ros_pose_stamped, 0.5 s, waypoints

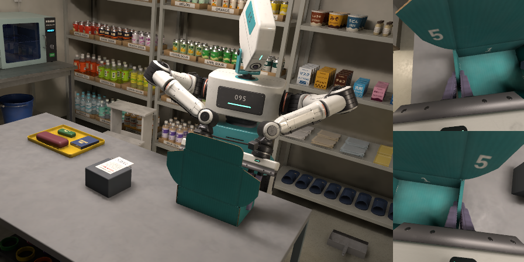R 559 -59 30, 42 -6 -90, -15 -99 0, 9. L 589 158 42, 42 -7 -91, -15 -99 0, 11. Base. Camera 1672 303 718, -89 -28 -37, -34 94 9
right_pose: {position: {x: 0.5585, y: -0.0591, z: 0.0296}, orientation: {x: 0.973, y: -0.075, z: 0.220, w: 0.015}}
right_gripper: {position: 0.0091}
left_pose: {position: {x: 0.5886, y: 0.1575, z: 0.0423}, orientation: {x: 0.973, y: -0.073, z: 0.217, w: 0.019}}
left_gripper: {position: 0.0112}
base: {forward: 0.0000, left: 0.0000, turn_left: 0.000}

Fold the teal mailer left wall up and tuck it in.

right_pose: {position: {x: 0.5590, y: -0.0605, z: 0.0226}, orientation: {x: 0.973, y: -0.074, z: 0.218, w: 0.015}}
right_gripper: {position: 0.0077}
left_pose: {position: {x: 0.5886, y: 0.1575, z: 0.0183}, orientation: {x: 0.974, y: -0.073, z: 0.215, w: 0.016}}
left_gripper: {position: 0.0077}
base: {forward: -0.0001, left: -0.0001, turn_left: 0.000}
